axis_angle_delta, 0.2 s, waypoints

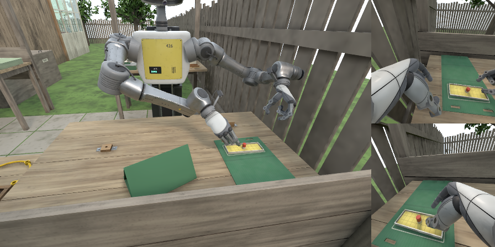R 578 309 60, 1 65 -76, 100 4 5, 17, tips 15 27 134, 16 74 135, 6 47 78, -11 44 71. L 492 498 120, 21 -52 -83, -89 -45 5, 28, tips 14 -19 123, 17 -80 123, 7 -47 80, -11 -43 71. Base. Camera 1135 63 471, -86 6 -50, 7 100 1

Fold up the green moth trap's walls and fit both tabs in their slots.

right position: 1.7 -6.9 -1.4; rotation: -0.17 -0.93 -0.32 9.4; gripper: 1.7; thumb: 0.0 0.0 0.0; index: 0.0 0.0 0.0; middle: 0.0 0.1 0.1; ring: 0.0 0.0 0.0
left position: 5.4 -2.6 -7.3; rotation: 0.31 0.57 -0.76 14.2; gripper: 0.9; thumb: 0.1 -1.0 -0.2; index: 0.1 0.9 -0.3; middle: 0.0 0.0 -0.2; ring: 0.0 0.0 -0.2
base: 0.0 0.1 0.0
